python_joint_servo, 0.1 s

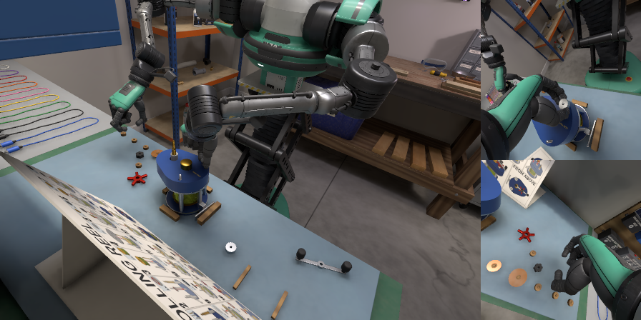R joints 92 67 -109 119 41 -54 72, 483 -234 113, 0 0 -100, 100 -1 0, 18, tips 17 24 106, 17 70 108, 7 43 74, -10 41 66, -21 39 59. L joints 81 24 -83 64 117 -90 -97, 483 54 149, -2 -2 -100, 71 70 -3, 15, tips 17 -32 124, 24 -64 125, 6 -60 124, -10 -42 57, -22 -42 51. Torso joints 293. Base. Camera 857 358 525, -70 -38 -60, -56 82 12
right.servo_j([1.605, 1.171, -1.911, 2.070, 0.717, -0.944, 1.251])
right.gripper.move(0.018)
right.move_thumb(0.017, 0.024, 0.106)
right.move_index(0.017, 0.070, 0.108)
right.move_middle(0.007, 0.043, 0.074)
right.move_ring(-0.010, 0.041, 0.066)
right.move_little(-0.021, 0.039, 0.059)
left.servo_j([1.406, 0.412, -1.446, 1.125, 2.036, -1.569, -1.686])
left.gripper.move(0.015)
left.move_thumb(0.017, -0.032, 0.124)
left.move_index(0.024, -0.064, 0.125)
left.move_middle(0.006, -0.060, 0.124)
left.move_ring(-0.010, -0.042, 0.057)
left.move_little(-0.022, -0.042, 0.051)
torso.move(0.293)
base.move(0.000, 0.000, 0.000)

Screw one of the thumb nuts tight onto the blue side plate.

right.servo_j([1.605, 1.172, -1.911, 2.073, 0.715, -0.944, 1.251])
right.move_thumb(0.017, 0.023, 0.106)
right.move_middle(0.007, 0.043, 0.073)
right.move_little(-0.022, 0.039, 0.059)
left.servo_j([1.406, 0.416, -1.445, 1.132, 2.036, -1.567, -1.682])
left.gripper.move(0.001)
left.move_thumb(0.012, -0.040, 0.122)
left.move_index(0.023, -0.058, 0.123)
left.move_middle(0.006, -0.058, 0.124)
left.move_ring(-0.011, -0.042, 0.056)
left.move_little(-0.021, -0.042, 0.051)
